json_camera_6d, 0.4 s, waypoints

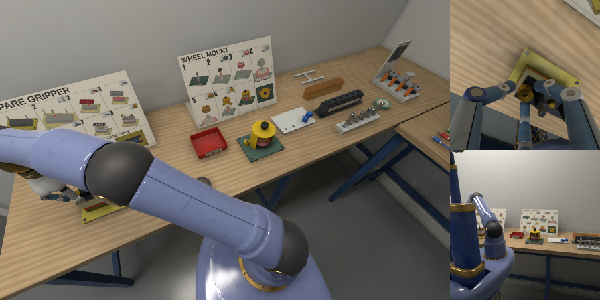R -457 136 600, 0 59 80, 91 -34 25, 33, tips 0 -25 147, 22 12 147, -20 12 146. Base. Head -14 54. Camera 666, 0 -59 -81
{"arm": {"position": [-0.457, 0.136, 0.600], "rotation": [-0.422, -0.729, 0.539, 0.907, -0.340, 0.250], "gripper": 0.033, "thumb": [0.000, -0.025, 0.147], "index": [0.022, 0.012, 0.147], "middle": [-0.020, 0.012, 0.146]}, "base": [0.000, 0.000, 0.000], "head": [-0.246, 0.943]}

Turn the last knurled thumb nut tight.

{"arm": {"position": [-0.457, 0.136, 0.600], "rotation": [-0.430, -0.724, 0.539, 0.903, -0.350, 0.250], "gripper": 0.074, "thumb": [0.000, -0.045, 0.147], "index": [0.039, 0.022, 0.147], "middle": [-0.038, 0.023, 0.146]}, "base": [0.000, 0.000, 0.000], "head": [-0.245, 0.943]}
